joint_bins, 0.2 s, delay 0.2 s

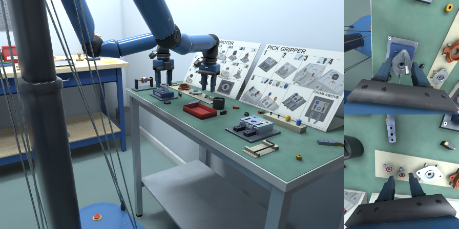R joints -9 31 58 0 -89 0, 609 -131 50, 0 0 -100, -17 99 0, 38. L joints -26 10 92 0 -102 -74, 458 32 66, 1 -1 -100, 98 -17 1, 53. Torso joints 843. Base. Camera -353 -926 380, 63 69 -36, 74 -67 1

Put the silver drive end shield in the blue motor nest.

128 127 130 128 127 128 104 128 128 129 128 128 128 122 128 128 128 128
